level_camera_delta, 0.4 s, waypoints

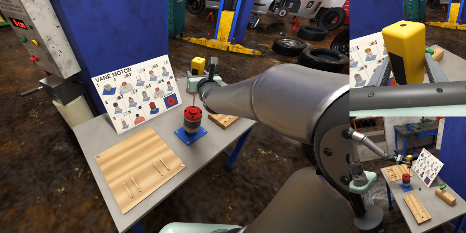R 88 329 566, -14 18 97, 99 1 14, 55. Base. Head 2 45. Camera 645, 0 71 70, 100 0 0

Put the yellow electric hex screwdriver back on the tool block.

R500512500499500500490 B500500500 E499500
